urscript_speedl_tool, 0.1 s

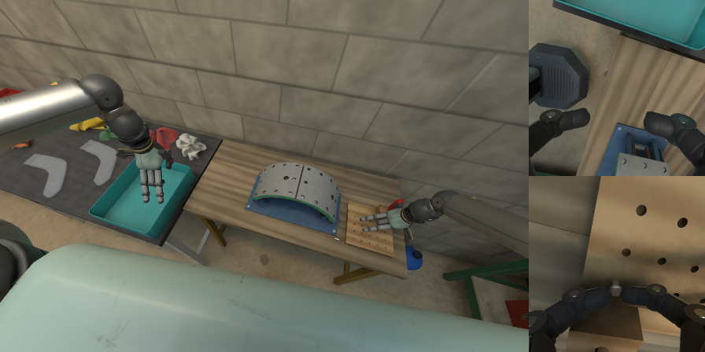R 532 820 295, -1 99 15, -100 0 -5, 7, tips 0 -14 130, 23 103 129, 0 11 131, -23 102 129. L -341 554 374, 1 100 0, 7 0 100, 45, tips 0 33 129, 23 -103 129, 0 -31 131, -23 -102 130. Base. Head 10 56. Camera 1648, 0 83 56, 100 0 0

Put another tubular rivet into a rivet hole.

speedl(in_tool([0.000, 0.000, 0.000, 0.00, 0.00, 0.00]), a=5) # right
rq_move(255) # right
set_thumb([0.000, 0.024, -0.009]) # right
set_index([0.000, -0.036, 0.034]) # right
set_middle([0.000, -0.033, -0.016]) # right
set_ring([0.000, -0.033, 0.022]) # right
speedl(in_tool([0.000, 0.000, 0.000, 0.00, 0.00, 0.00]), a=5) # left
rq_move(163) # left
set_thumb([0.000, 0.000, 0.000]) # left
set_index([0.000, 0.000, 0.000]) # left
set_middle([0.000, 0.000, 0.000]) # left
set_ring([0.000, 0.000, 0.000]) # left
set_base([0.000, 0.000, 0.00])
set_head([0.00, 0.00])
